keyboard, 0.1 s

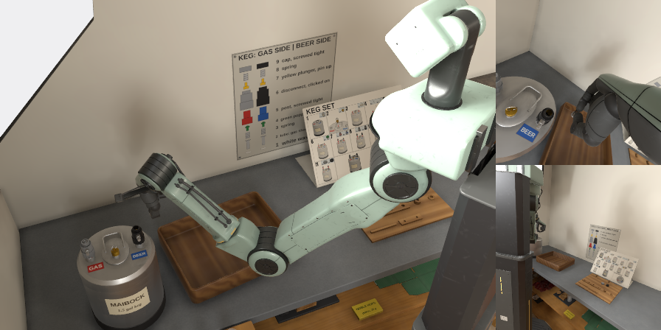R -286 1018 1041, 1 100 0, -35 0 94, 0, tips 22 44 129, 25 66 130, 8 54 77, -13 51 69. Base. Camera 2115, -2 64 77, 100 3 0

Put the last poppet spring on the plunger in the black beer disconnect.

> a13 r6 s10 q1
